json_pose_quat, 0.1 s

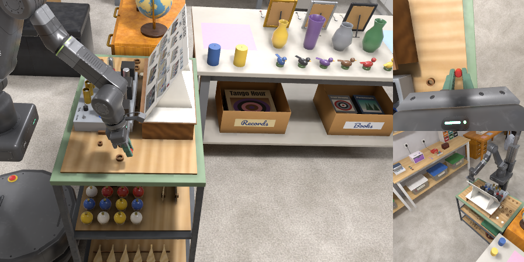R 580 -193 90, 26 1 -97, 1 -100 0, 17. Base. Camera 713 -1134 1068, 7 73 -68, 100 -3 7
{"arm": {"position": [0.580, -0.193, 0.090], "rotation": [0.002, -0.991, -0.005, -0.131], "gripper": 0.017}, "base": [0.000, 0.000, 0.000]}

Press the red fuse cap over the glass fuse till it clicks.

{"arm": {"position": [0.530, -0.171, 0.099], "rotation": [0.003, -0.992, -0.005, -0.128], "gripper": 0.007}}
